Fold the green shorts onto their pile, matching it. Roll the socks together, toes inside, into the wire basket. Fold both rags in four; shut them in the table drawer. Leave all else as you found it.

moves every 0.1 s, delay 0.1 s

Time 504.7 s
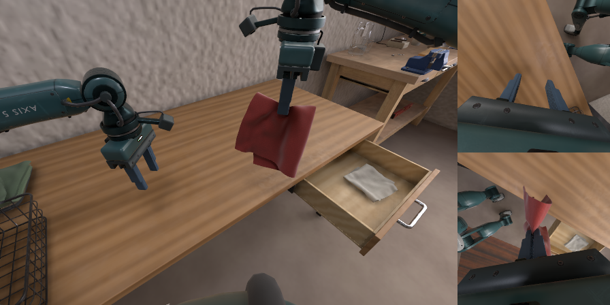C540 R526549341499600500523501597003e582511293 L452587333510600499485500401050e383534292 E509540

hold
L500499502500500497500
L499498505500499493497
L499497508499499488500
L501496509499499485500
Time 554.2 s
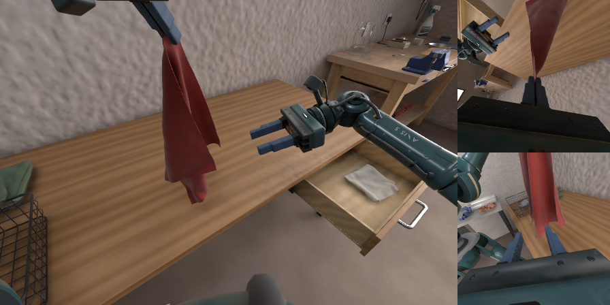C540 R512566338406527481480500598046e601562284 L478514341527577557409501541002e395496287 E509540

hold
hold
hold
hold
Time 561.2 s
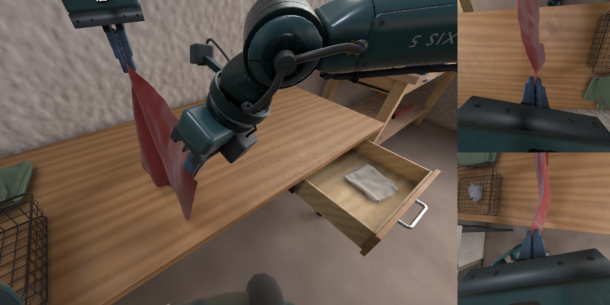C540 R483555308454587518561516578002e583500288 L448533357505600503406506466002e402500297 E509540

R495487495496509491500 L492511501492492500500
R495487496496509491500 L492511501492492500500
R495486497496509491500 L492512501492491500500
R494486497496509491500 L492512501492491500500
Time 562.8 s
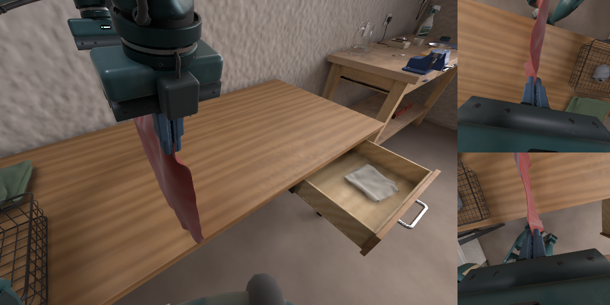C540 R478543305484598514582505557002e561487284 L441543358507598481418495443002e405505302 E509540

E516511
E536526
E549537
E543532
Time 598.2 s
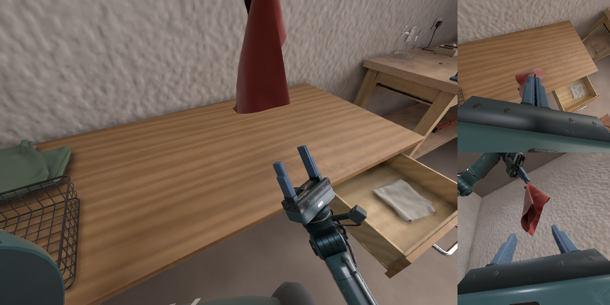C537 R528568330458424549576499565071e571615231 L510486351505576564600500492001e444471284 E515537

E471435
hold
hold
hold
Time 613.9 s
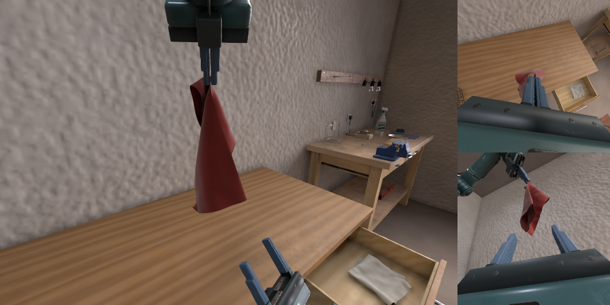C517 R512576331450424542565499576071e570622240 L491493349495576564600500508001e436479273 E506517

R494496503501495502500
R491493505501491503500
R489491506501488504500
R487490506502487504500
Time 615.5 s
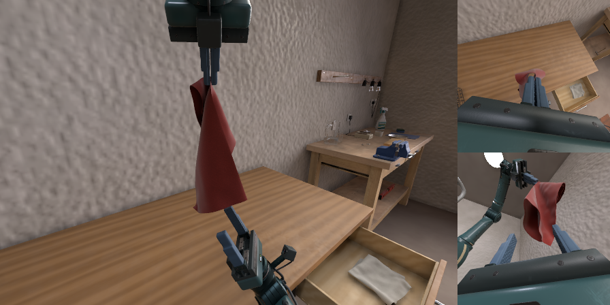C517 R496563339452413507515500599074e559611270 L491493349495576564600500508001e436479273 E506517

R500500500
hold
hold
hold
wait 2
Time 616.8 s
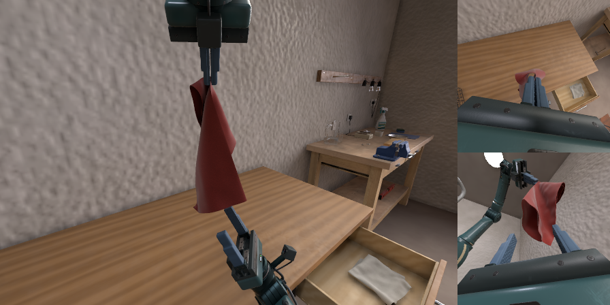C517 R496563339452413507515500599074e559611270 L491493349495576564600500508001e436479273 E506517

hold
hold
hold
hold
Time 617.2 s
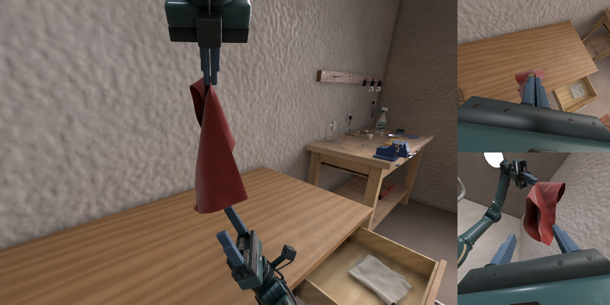C517 R496563339452413507515500599074e559611270 L491493349495576564600500508001e436479273 E506517

hold
hold
hold
hold
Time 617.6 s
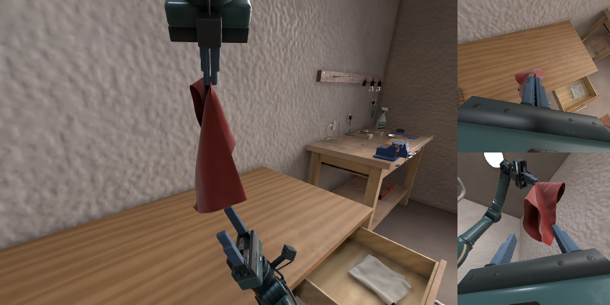C517 R496563339452413507515500599074e559611270 L491493349495576564600500508001e436479273 E506517

hold
hold
hold
hold
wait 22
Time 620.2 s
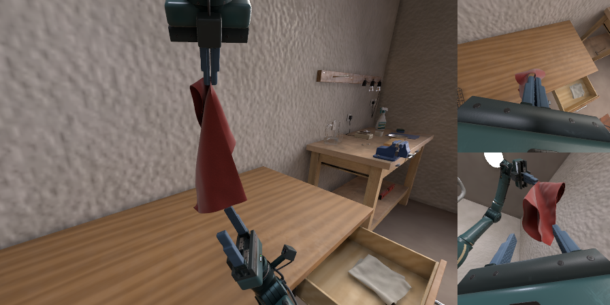C517 R496563339452413507515500599074e559611270 L491493349495576564600500508001e436479273 E506517

hold
hold
hold
hold
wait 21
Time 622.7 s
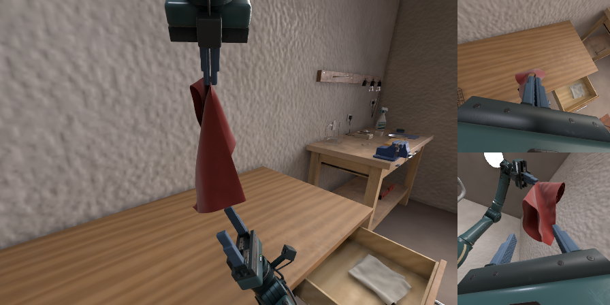C517 R496563339452413507515500599074e559611270 L491493349495576564600500508001e436479273 E506517

hold
hold
hold
hold
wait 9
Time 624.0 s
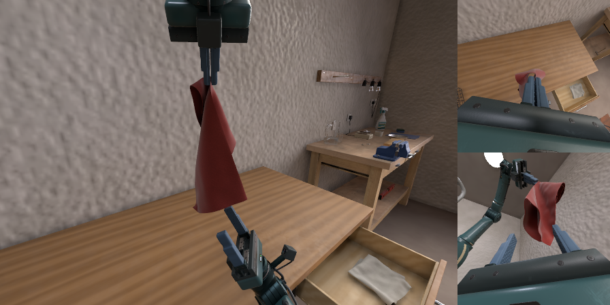C517 R496563339452413507515500599074e559611270 L491493349495576564600500508001e436479273 E506517

hold
hold
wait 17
R497496500
R494492500
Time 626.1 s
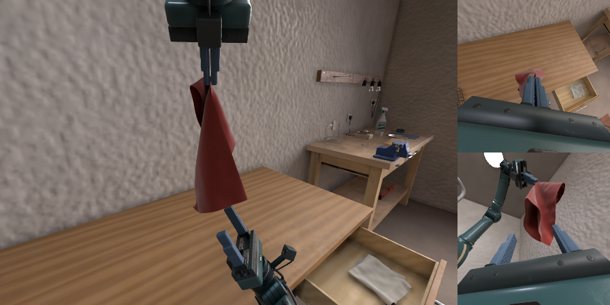C517 R496563339452413507515500599074e559611270 L491493349495576564600500508001e436479273 E506517

R491486500
R489483501499500499500e499496505
R488482501e498495506
R488483501e496495506
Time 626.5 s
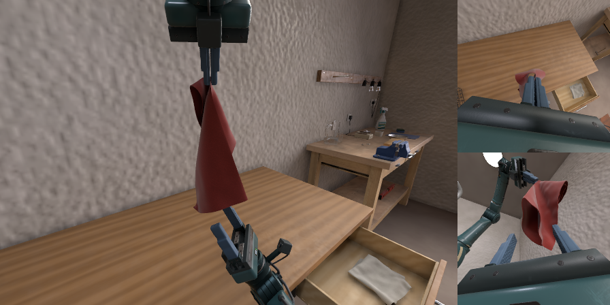C517 R492558339451413508515500599074e558610271 L491493349495576564600500508001e436479273 E506517

R490485500
R493489500
R497495500
R499498500
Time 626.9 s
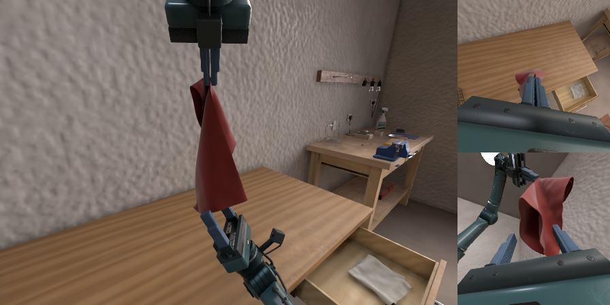C517 R488552340451413508515501599074e556609273 L491494349495576564600500508001e436479273 E506517

hold
R500500500500500500466
hold
hold
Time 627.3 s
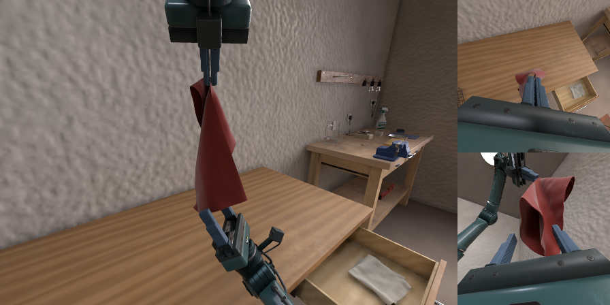C517 R488552340451413508515501599069e556609273 L491494349495576564600500508001e436479273 E506517

hold
hold
hold
R500500500500500500460
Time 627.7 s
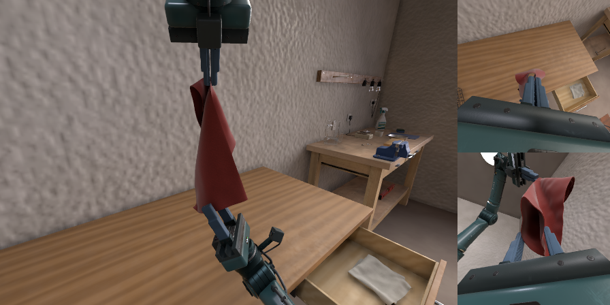C517 R488552340451413508515501599040e556609273 L491494349495576564600500508001e436479273 E506517

hold
hold
hold
hold
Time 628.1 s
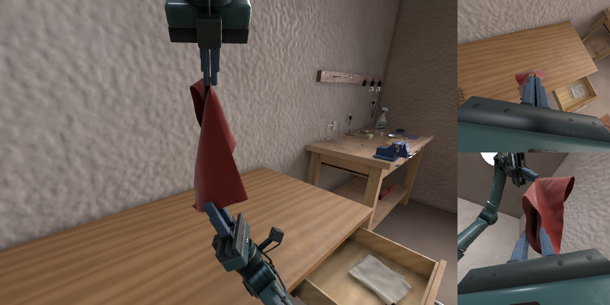C517 R488552340451413508515501599017e556609273 L491494349495576564600500508001e436479273 E506517

hold
hold
hold
hold
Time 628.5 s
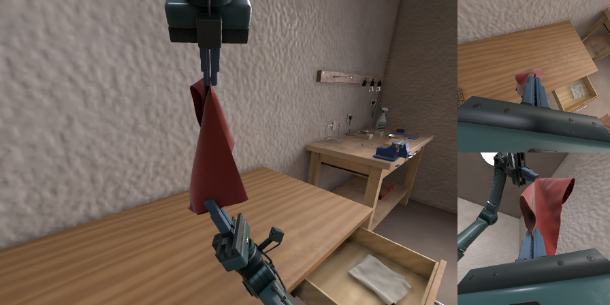C517 R488552340451413508515501599003e556609273 L491494349495576564600500508001e436479273 E506517

hold
hold
hold
hold
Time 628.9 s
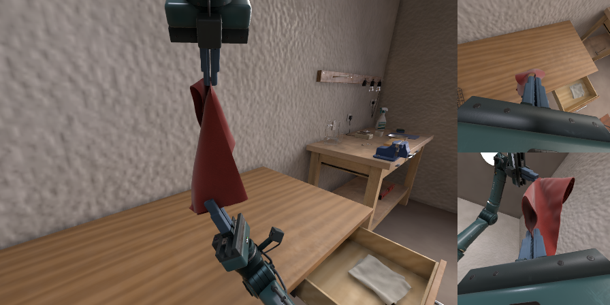C517 R488552340451413508515501599003e556609273 L491494349495576564600500508001e436479273 E506517

hold
hold
hold
hold
hold
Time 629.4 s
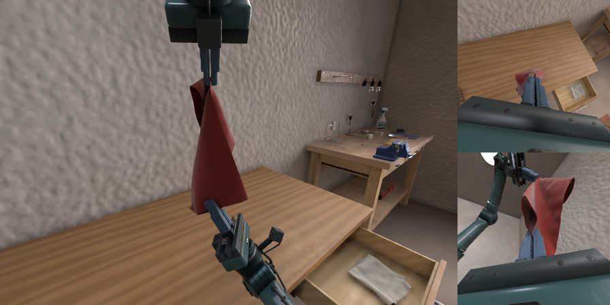C517 R488552340451413508515501599003e556609273 L491494349495576564600500508001e436479273 E506517

hold
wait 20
R501499500500500497500 L494501498500500498500
R503499500499500494500 L487502496500500497500
R504498500499500491500 L478503493499500495500e469506500
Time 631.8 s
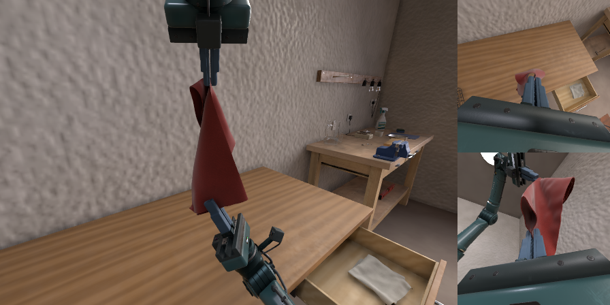C517 R488552340450414508515500599003e557608273 L490494348496576564600499508001e434479273 E506517

R505497500498500488500 L473504492499500494500e463509502
R505497500498500487500 L471506493499500494500
R506497500498500487500 L472507493498500494500
R506497500499500487500 L475508494498500494500e467513499
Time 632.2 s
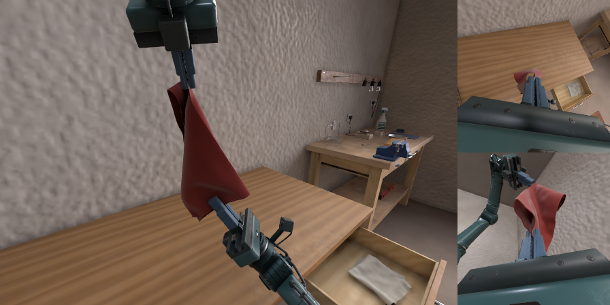C517 R490551340437423510515500599003e568607274 L480496346502577564599491507001e420482272 E506517

R506497500499500487500 L478508496499500494500e469516503
R506497501498500487500 L480509498499500494500
R507497500498501487500 L482509499499500493500
R507497500498501487500 L485510500499500493500
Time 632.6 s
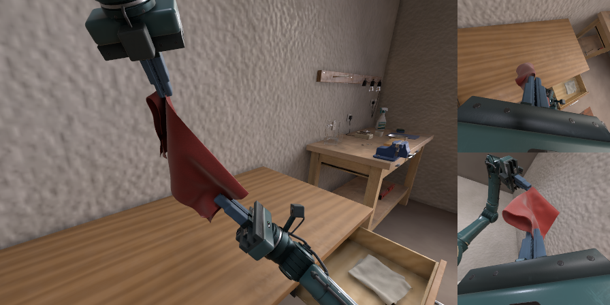C517 R493550340424437512515500599003e580601276 L470499344509578562598483508001e407487272 E506517

R507497500498500487500 L487512502499500494500
R507497500498500487500 L487513503498500494500
R507496500498500487500 L488514503498500493500
R506496500498500487500 L489515503499500493500
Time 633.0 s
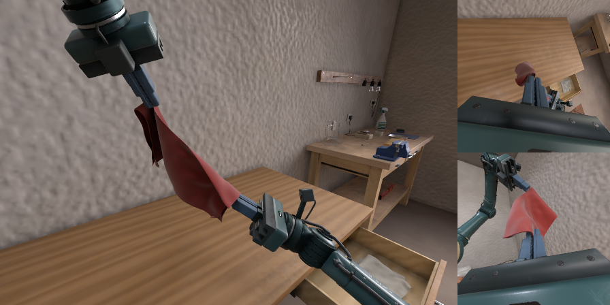C517 R496548340413452514516500599003e592592278 L464504345516578561596474508001e399493272 E506517

R506497500498500487500 L490516503499500493500
R507497500498500487500 L491517503499500494500
R507497500498500487500 L492518503499500494500
R507497500498500487500 L494518503499500494500
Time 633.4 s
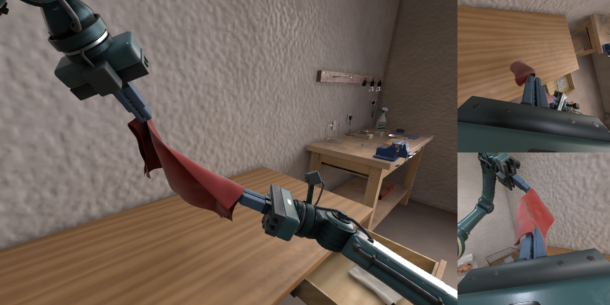C517 R499547340406470515516500599003e602579279 L460510346524577560593465508001e391500272 E506517

R507497500498500487500 L495518502499500493500
R507496500498500487500 L496518502499500493500
R507496500498500487500 L496519502499500494500
R507497500498500486500e510463499 L497520502499500494500
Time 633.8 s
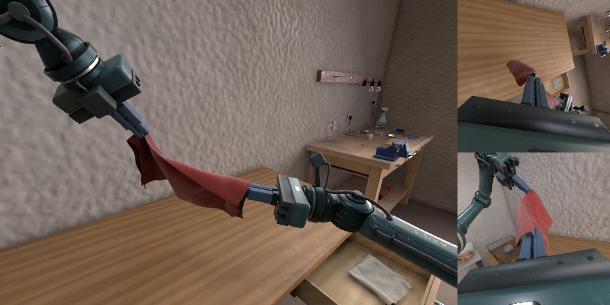C517 R502545340402488516516500599003e608565279 L457518347531575559589456509001e386506271 E506517

R507497501498500486500e508461499 L497520502499500494500
R507497501498500487500 L497520502499500494500e490513496
R507497500498500487500 L498521502499500494500
R507496500498500487500 L499521501499500494500
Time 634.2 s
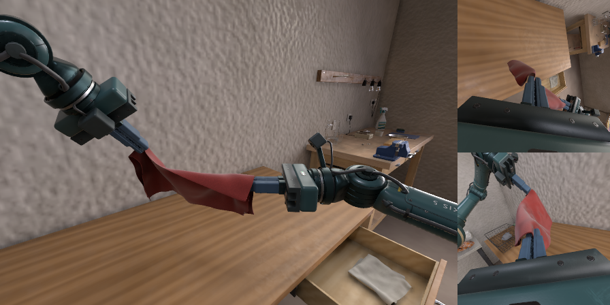C517 R505544340402508515515500599003e612550279 L456526348537573557585449509001e381512270 E506517

R506497500498501487500 L499523501499500494500
R505497501498501487500 L500523501499500494500
R505498500498500487500 L501522500499500494500
R504498500498500487500 L502522499499500494500
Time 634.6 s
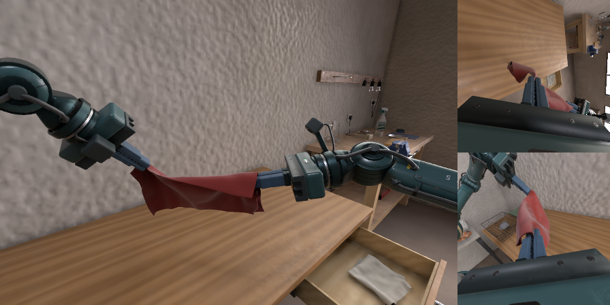C517 R507543340405527516516499599003e612538278 L456536349544570557581442510001e377519269 E506517

R504498500498500487500 L504523499499500494500
R503498500498500487500 L506523500499499495500
R504498500498500487500 L508524500499500495500
R504499501498500487500 L510524499499500495500
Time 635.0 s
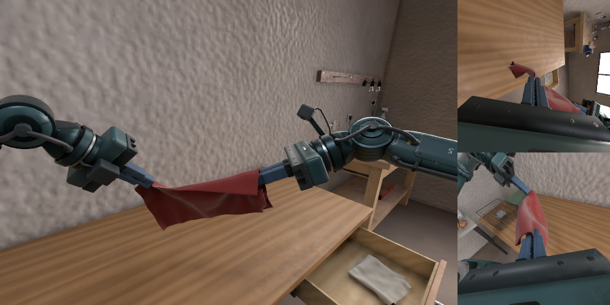C517 R509542340411544514515499599003e609529278 L457546348549567556576436511001e375524269 E506517

R503498501498500487500 L510525499499500495500e499505501
R503499500498500487500 L512525498499500495500
R503498499498501487500 L513524499500500495500
R502499499498501489500 L512520499500500496500
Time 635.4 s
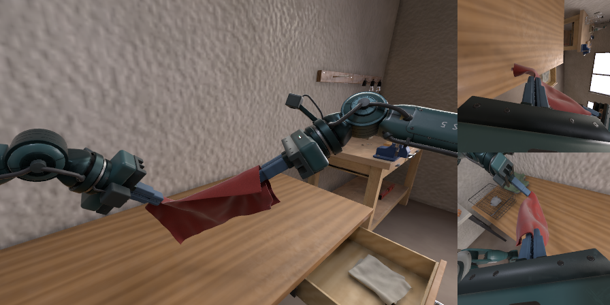C517 R510541341421561512515499599003e605520279 L462556348554564555571430512001e374527269 E506517

R501499500499500492500 L509515499499500497500
L505508499
hold
hold
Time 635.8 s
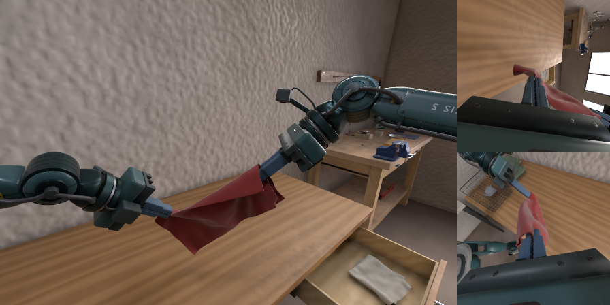C517 R511541341429570512516499599003e601516280 L466563348556562554568428513001e375528271 E506517

hold
R500500500
hold
hold
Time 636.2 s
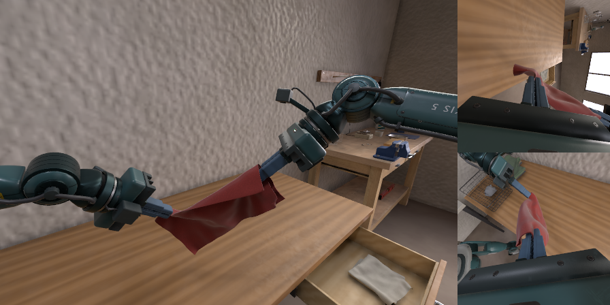C517 R511541341429570512516499599003e601516280 L466563348556562554568428513001e375528271 E506517

hold
hold
hold
L500500500500500500534
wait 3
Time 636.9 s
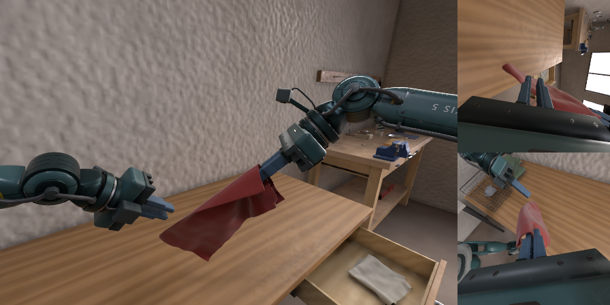C517 R511541341429570512516499599003e601516280 L465563348556562554568428513016e375528271 E506517

hold
hold
hold
hold
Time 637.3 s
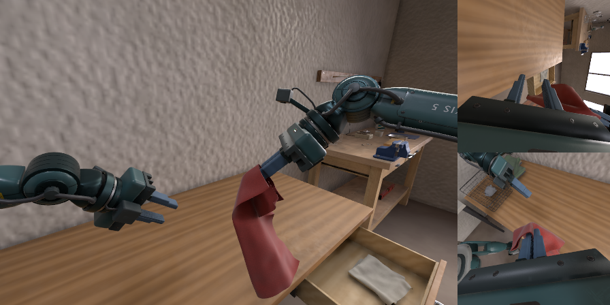C517 R511541341429570512516499599003e601516280 L465563348556562554568428513035e375528271 E506517

hold
hold
hold
hold
